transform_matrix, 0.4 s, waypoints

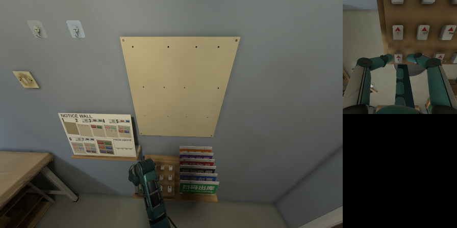R -111 425 40, 0 0 -100, 80 -60 0, 37, tips 0 -27 152, 23 14 152, -23 13 152. Base. Head 86 33. Camera 36 89 734, 6 84 -54, 100 -7 0
matrix: 0.595 0.804 -0.002 -0.111 0.804 -0.595 -0.002 0.425 -0.002 -0.001 -1.000 0.040; gripper: 0.037; thumb: 0.000 -0.027 0.152; index: 0.023 0.014 0.152; middle: -0.023 0.013 0.152
base: 0.000 0.000 0.000
head: 1.501 0.576

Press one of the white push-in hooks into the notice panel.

matrix: 0.595 0.804 -0.002 -0.114 0.804 -0.595 -0.001 0.425 -0.002 -0.001 -1.000 0.024; gripper: 0.038; thumb: 0.000 -0.027 0.153; index: 0.023 0.013 0.153; middle: -0.023 0.013 0.153
